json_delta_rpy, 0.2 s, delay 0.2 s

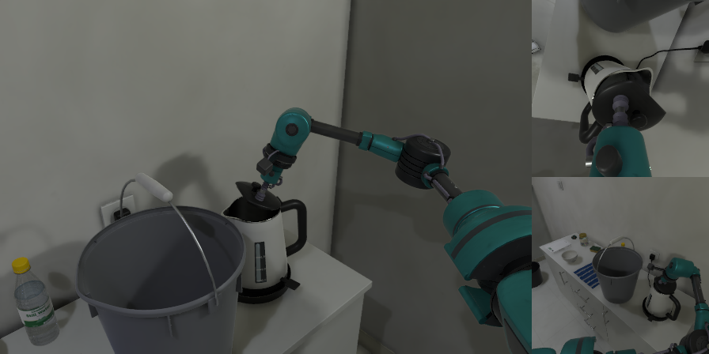R 408 -523 1050, 42 11 -90, 89 -25 38, 0. Camera 459 336 1600, -7 -87 -49, -100 8 -1

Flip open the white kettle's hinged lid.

{"arm": {"position": {"x": -6.8, "y": -1.8, "z": 7.6}, "rotation": {"roll": 2.3, "pitch": -8.1, "yaw": -0.1}}}
